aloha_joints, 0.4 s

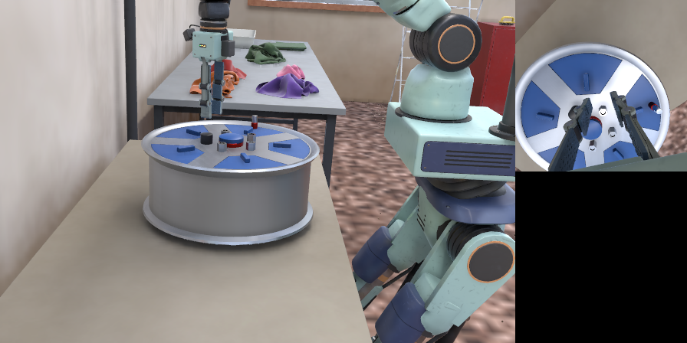R joints -8 48 -52 95 43 59 -34, 496 -244 249, 0 0 -100, -41 -91 0, 40. Torso joints 385. Base. Camera 383 1138 567, -1 -94 -33, -100 -1 5
[-0.138, 0.835, -0.912, 1.656, 0.746, 1.037, -0.589, 0.29, 0.385, 0.000, 0.000, 0.000]

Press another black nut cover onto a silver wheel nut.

[-0.138, 0.834, -0.912, 1.657, 0.745, 1.037, -0.590, 0.29, 0.385, -0.003, -0.057, -0.001]
